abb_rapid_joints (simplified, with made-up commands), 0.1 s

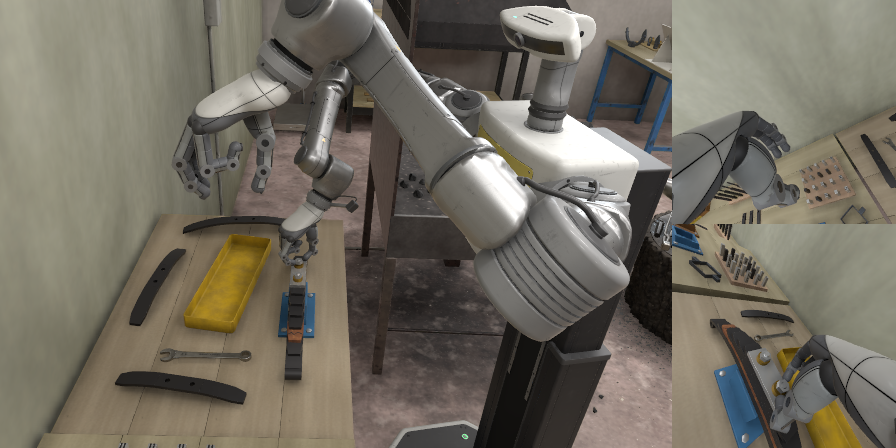R joints 77 80 -103 130 -145 40 -107, 458 -261 148, -2 0 -100, 92 39 -1, 12, tips 16 31 122, 18 71 123, 7 47 80, -11 44 71. L joints 96 70 -51 111 85 -97 62, 619 231 625, 0 0 -100, -100 0 0, 49, tips 13 -18 134, 25 -83 135, 6 -83 135, -11 -44 71. Torso joints 814. Base. Camera 624 849 939, -19 -83 -52, -98 19 5
T_ROB_R: MoveAbsJ [77.1,80.3,-102.8,130.4,-144.9,39.7,-107.4], v10, fine, tool0;
T_ROB_R: g_MoveTo 11.8;
T_ROB_R: Set_thumb [16.5,30.9,121.9];
T_ROB_R: Set_index [18.2,70.9,123.5];
T_ROB_R: Set_middle [7.1,47.0,80.1];
T_ROB_R: Set_ring [-11.1,43.7,71.5];
T_ROB_L: MoveAbsJ [96.2,69.9,-51.2,111.1,85.0,-97.2,62.2], v10, fine, tool0;
T_ROB_L: g_MoveTo 49.3;
T_ROB_L: Set_thumb [13.2,-18.0,134.1];
T_ROB_L: Set_index [25.4,-83.4,135.4];
T_ROB_L: Set_middle [6.4,-83.4,135.3];
T_ROB_L: Set_ring [-10.7,-43.6,71.3];
Set_torso [814.2];
Set_base [0.0,0.0,0.0];

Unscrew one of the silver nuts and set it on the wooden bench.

T_ROB_R: MoveAbsJ [70.2,73.7,-92.7,135.1,-148.1,68.7,-80.3], v500, fine, tool0;
T_ROB_R: g_MoveTo 11.5;
T_ROB_R: Set_thumb [17.0,31.6,122.2];
T_ROB_R: Set_index [18.1,70.9,123.4];
T_ROB_R: Set_middle [7.0,47.0,80.2];
T_ROB_R: Set_ring [-11.1,43.7,71.6];
T_ROB_L: MoveAbsJ [96.0,69.8,-51.3,111.2,84.8,-97.0,62.2], v20, fine, tool0;
T_ROB_L: g_MoveTo 49.2;
T_ROB_L: Set_thumb [12.8,-18.2,134.1];
T_ROB_L: Set_index [25.6,-83.3,135.5];
T_ROB_L: Set_middle [6.4,-83.6,135.4];
T_ROB_L: Set_ring [-10.5,-43.6,71.9];
Set_torso [815.8];
Set_base [-0.1,0.0,0.0];
